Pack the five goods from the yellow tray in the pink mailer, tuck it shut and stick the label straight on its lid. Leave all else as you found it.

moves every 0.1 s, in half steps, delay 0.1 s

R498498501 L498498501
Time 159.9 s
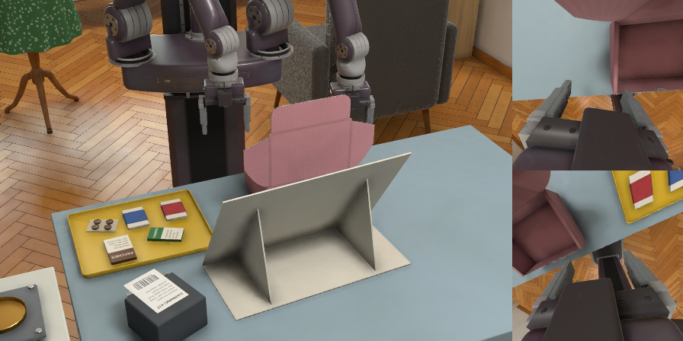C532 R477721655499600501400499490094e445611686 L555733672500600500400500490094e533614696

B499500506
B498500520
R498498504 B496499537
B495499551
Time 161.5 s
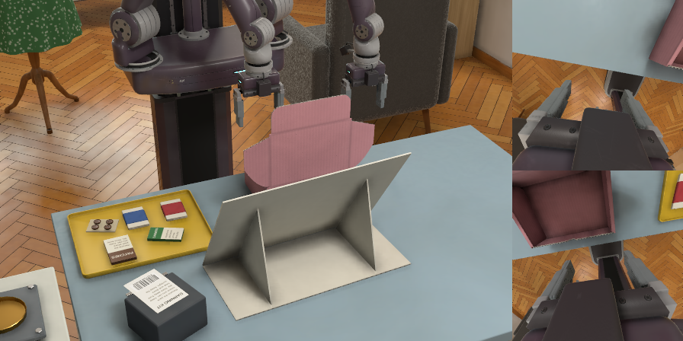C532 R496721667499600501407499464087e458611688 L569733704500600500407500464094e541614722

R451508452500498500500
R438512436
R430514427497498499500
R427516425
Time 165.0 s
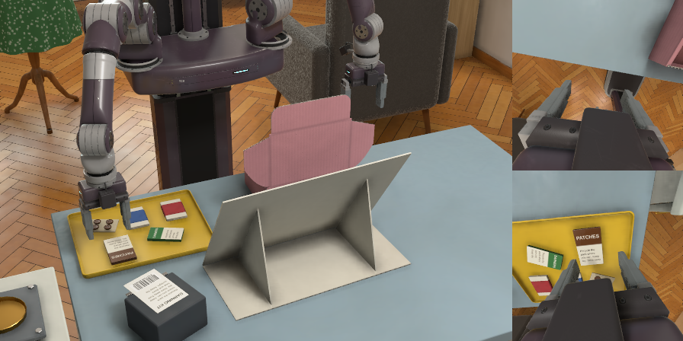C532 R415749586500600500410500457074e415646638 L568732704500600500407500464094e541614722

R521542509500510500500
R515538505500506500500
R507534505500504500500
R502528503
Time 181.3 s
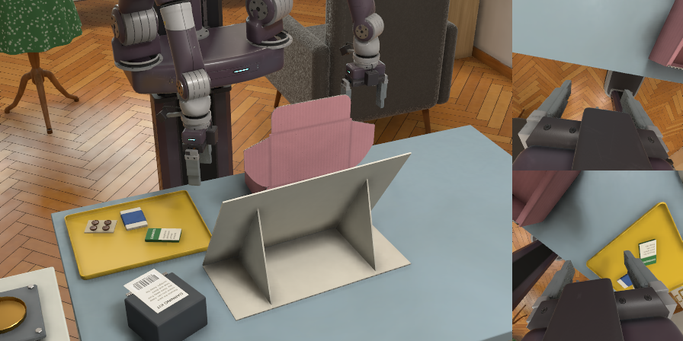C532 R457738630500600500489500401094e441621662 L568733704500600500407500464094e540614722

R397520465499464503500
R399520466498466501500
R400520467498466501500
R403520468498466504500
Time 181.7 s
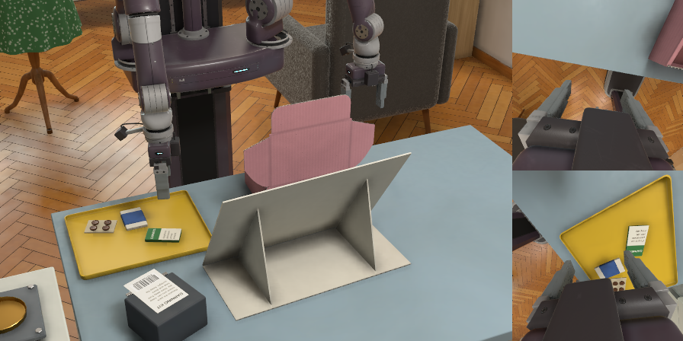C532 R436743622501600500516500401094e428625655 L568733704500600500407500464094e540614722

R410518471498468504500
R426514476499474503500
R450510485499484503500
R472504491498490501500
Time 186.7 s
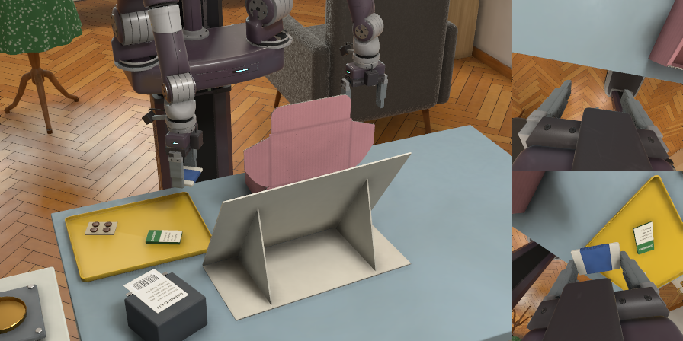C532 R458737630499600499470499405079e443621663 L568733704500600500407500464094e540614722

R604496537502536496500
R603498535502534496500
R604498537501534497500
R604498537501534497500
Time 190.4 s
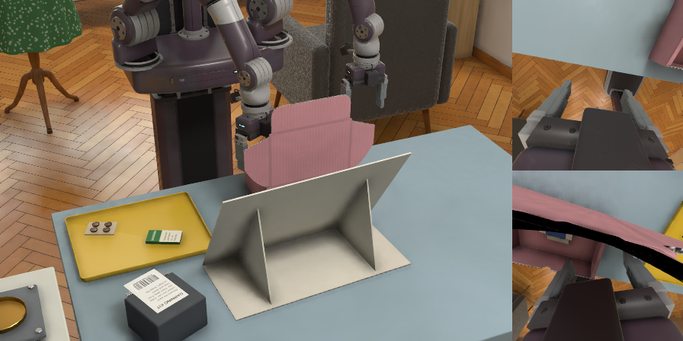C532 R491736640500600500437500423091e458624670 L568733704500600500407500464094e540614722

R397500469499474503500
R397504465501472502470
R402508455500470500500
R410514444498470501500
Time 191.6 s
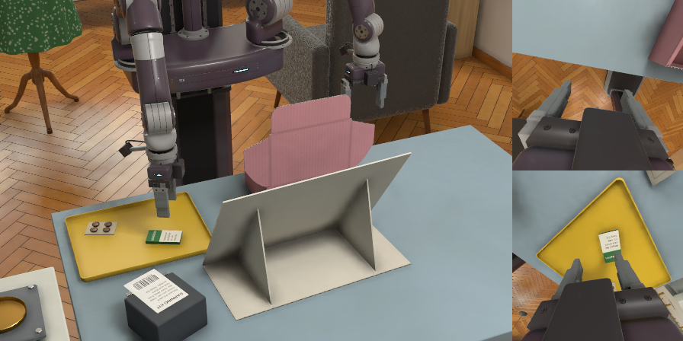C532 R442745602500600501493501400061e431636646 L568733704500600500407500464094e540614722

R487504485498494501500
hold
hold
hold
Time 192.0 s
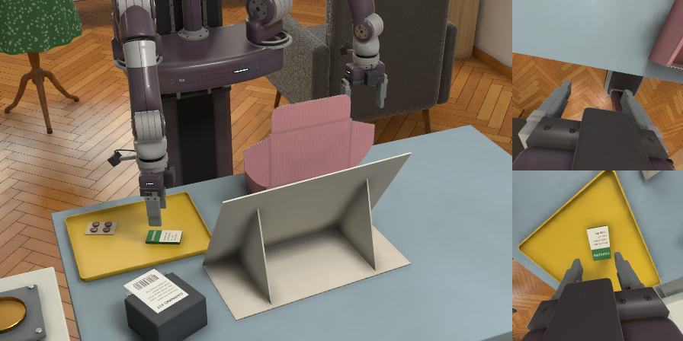C532 R440746600500600500497500400061e430637645 L568733704500600500407500464094e540614722

R498522497
R498544492
R497550490
R498542492497500499500
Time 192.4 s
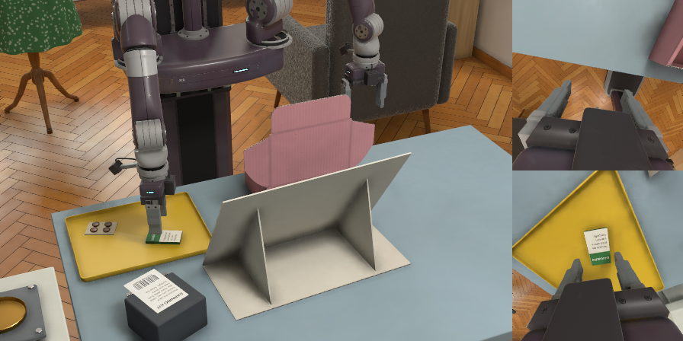C532 R440754598500600501497501400061e430644642 L568733704500600500407500464094e540614722

R499536498
R499530503
R498516504
hold
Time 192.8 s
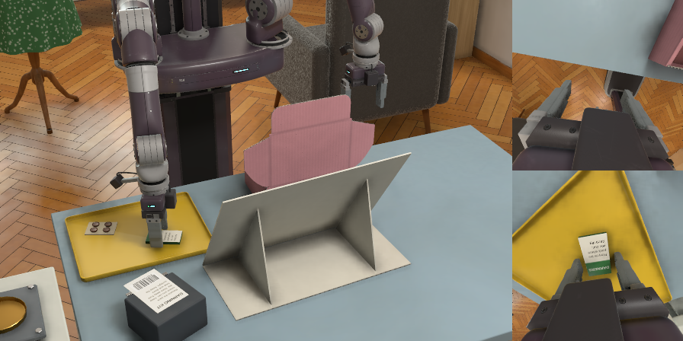C532 R440760597500600500497500400061e431649640 L568733704500600500407500464094e540614722

hold
R500498500500500500482
hold
hold
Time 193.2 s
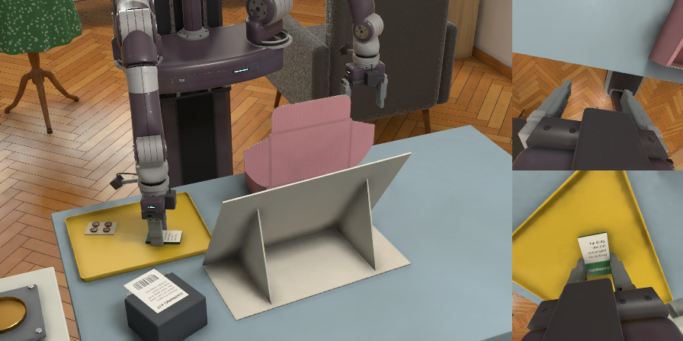C532 R440760597500600500497500400045e431649640 L568733704500600500407500464094e540614722

hold
R499498503500500500490
R499498503500500500490
R499500503500500500490
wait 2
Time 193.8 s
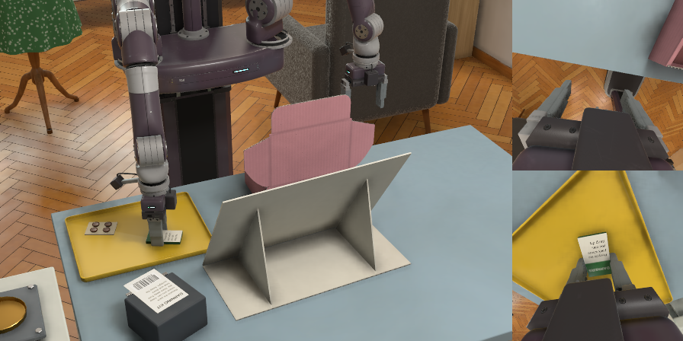C532 R440760597500600500497500400044e431649640 L568733704500600500407500464094e540614722

hold
R498498501
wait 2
R498476501500504500500
R499452503500512500500
R504428511500520500500
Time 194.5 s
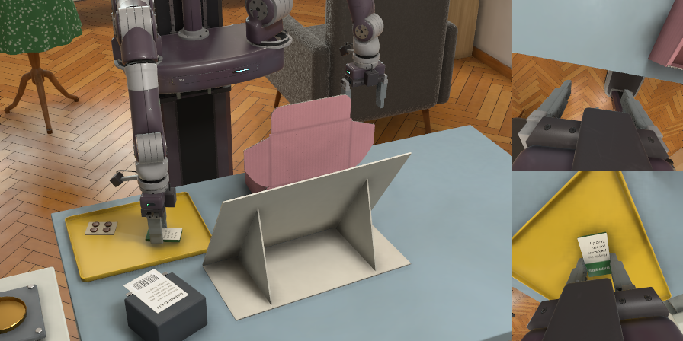C532 R440756597500600499492499400044e430645642 L568733704500600500407500464094e540614722

R513416523500526500500
R532426544500530500500
R551450568502530499500
R559468582502530499500
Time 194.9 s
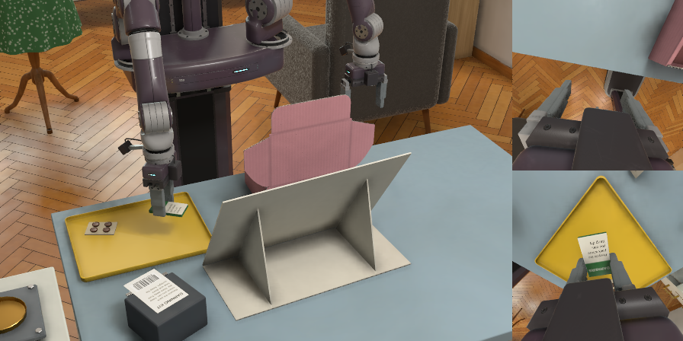C532 R446741606499600499472498404044e434631650 L568732704500600500407500464094e540614722

R562480587502528499500
R564484588502526499500
R566486587503526498500
R573490578503528498500
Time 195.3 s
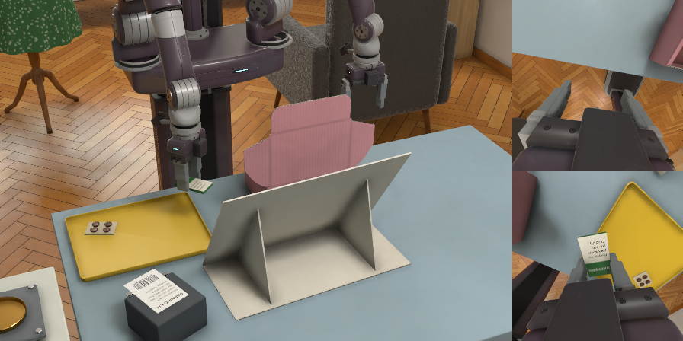C532 R460737625499600499452498412044e442623661 L568733704500600500407500464094e540614722

R580492567501528497500
R592494555501528497500
R598496543502526496500
R600500537503526498500
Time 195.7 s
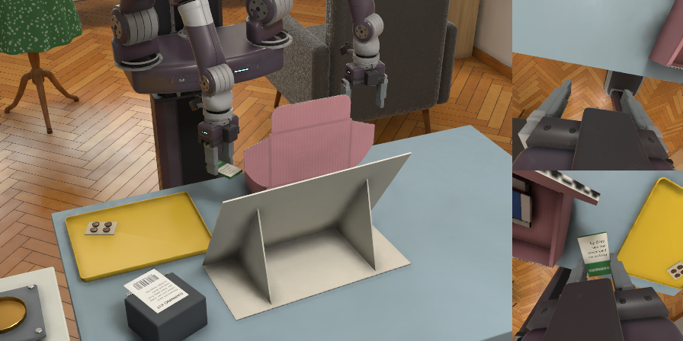C532 R479736637499600499435499424044e453623668 L568733704500600500407500464094e540614722

R602500536501528497500
R602500536501526497500
R601498534501526497500
R601500534501528497500
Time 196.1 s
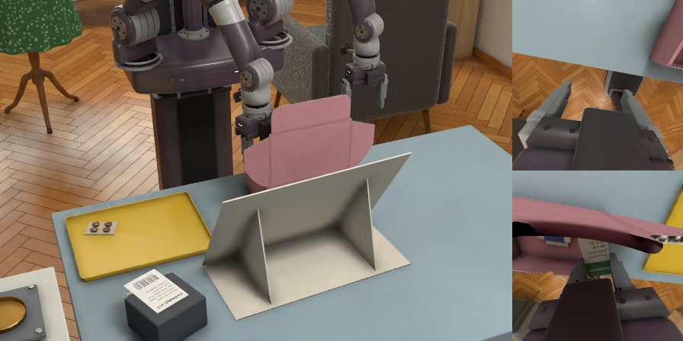C532 R501736644498600500421499439044e465628673 L569733704500600500407500464094e540614722

R600506533501528497500
R585532523501530497500
R567556512501530497500
R539564500498522497500
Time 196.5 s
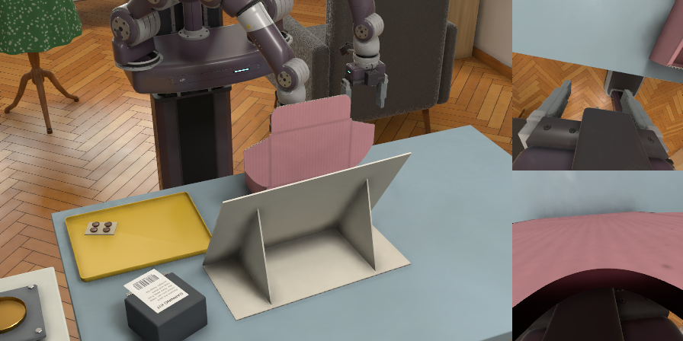C532 R520743649498600501409498458044e476640675 L569733704500600500407500464094e540614722

R517560493498514497500
R503548494
R499532498499502498500
R498516501
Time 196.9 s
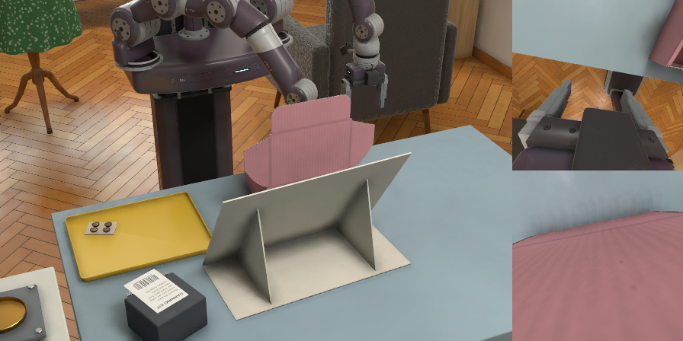C532 R522753648499600500407499464044e479649674 L568733704500600500407500464094e540614722

hold
hold
R497500502500500500512
hold
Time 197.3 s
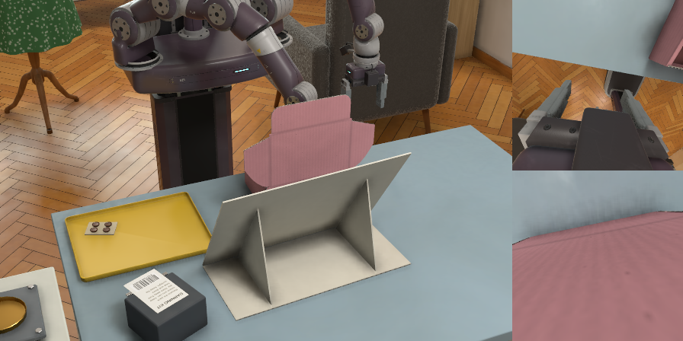C532 R522754648499600500407499464048e480649674 L569733704500600500407500464094e540614722

hold
hold
R498494501
R498476504500496500500
R496454505500490500500
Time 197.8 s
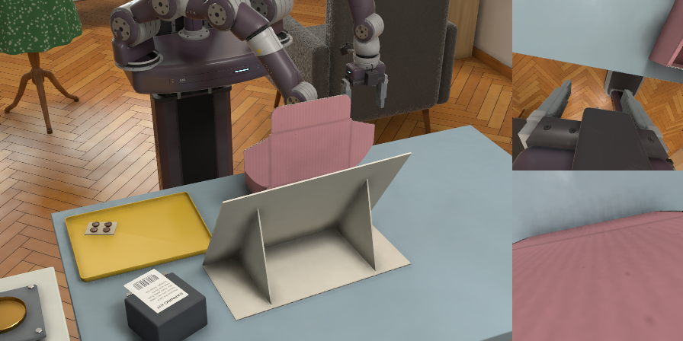C532 R522754648499600500407499464056e479648674 L569733704500600500407500464094e540614722

R489430504500482500500
R476416502500476500500
R445434493500472500500
R416458479500472500500
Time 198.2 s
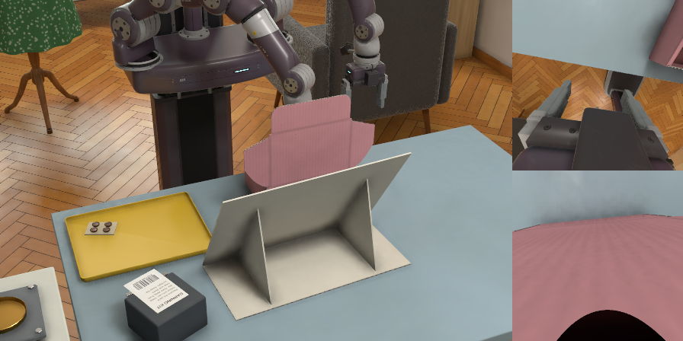C532 R519739648500600499413499450056e473634676 L569733704500600500407500464094e540614722

R401482472501474502500
R395494470501474502500
R395500470501476502500
R396502472499476503500
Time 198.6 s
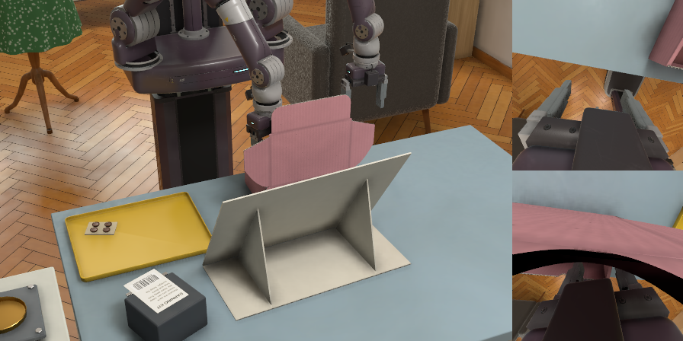C532 R498736642500600500425500434056e461626671 L568733704500600500407500464094e540614722

R393502471499476503500
R395502470499476503510
R395502470499476503500
R394504469499476503500
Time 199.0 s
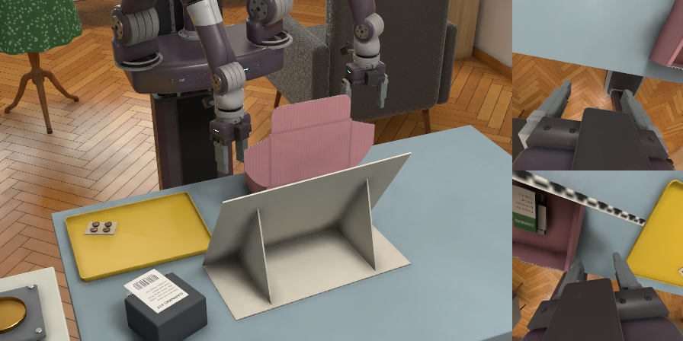C532 R476736636500600500438500421066e449622667 L568733704500600500407500464094e540614722

R395506466499476503500
R397510465499476503500
R398512467499476503500
R397514465499476503500
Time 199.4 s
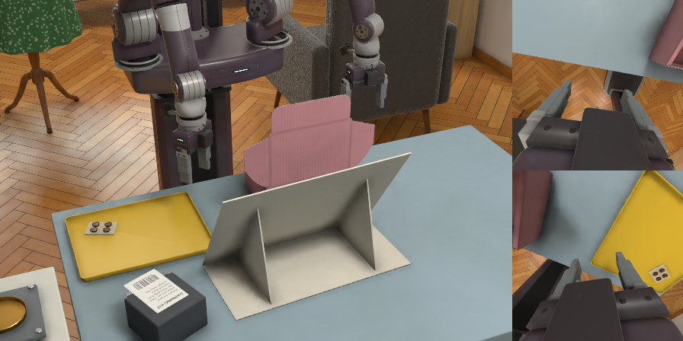C532 R454738628500600500454500411066e437622661 L568733704500600500407500464094e540614722

R398514464498476501500
R397514465498476501500
R397514465499476503500
R398512464499476503500
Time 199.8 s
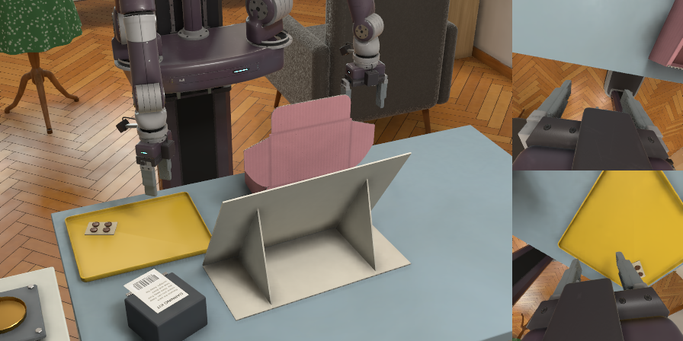C532 R433742620501600500471500404066e424625655 L568733704500600500407500464094e540614722

R397512465499476503500
R398514467499476503500
R406512469499478503500
R420510473498482501500
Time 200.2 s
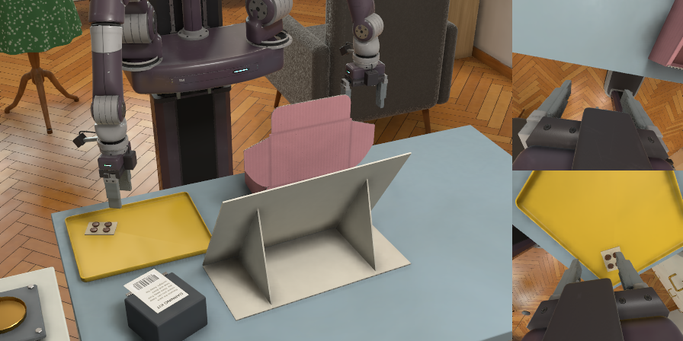C532 R412745613501600500489500401066e411630650 L568732704500600500407500464094e540614722

R443508482498486501500
R463504489498492504500
R482500497499496503500
hold
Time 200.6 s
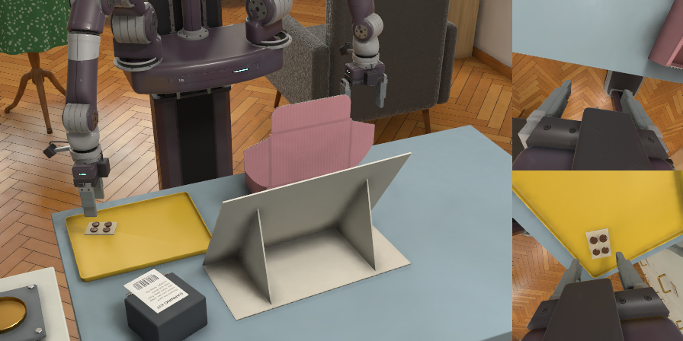C532 R401746609500600500498500400066e406632649 L568732704500600500407500464094e540614722

hold
hold
R501514497
R501532497
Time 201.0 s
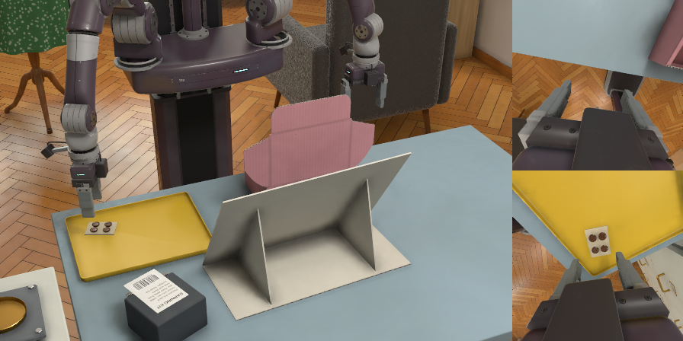C532 R401747608500600500498500400066e406633648 L568732704500600500407500464094e540614722

R501542497
R501544495
R502538499
R500530500
